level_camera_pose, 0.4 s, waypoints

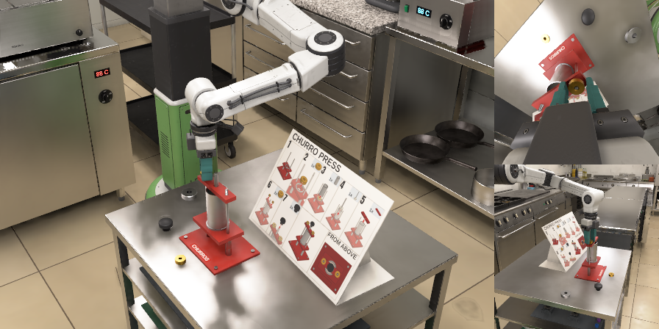R -118 904 1408, 0 100 0, -16 0 99, 36. Base. Camera 1949, -1 53 85, 100 1 0
R470726602500600500484500599036 B500500500

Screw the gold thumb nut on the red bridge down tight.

R470726602500600500483500599017
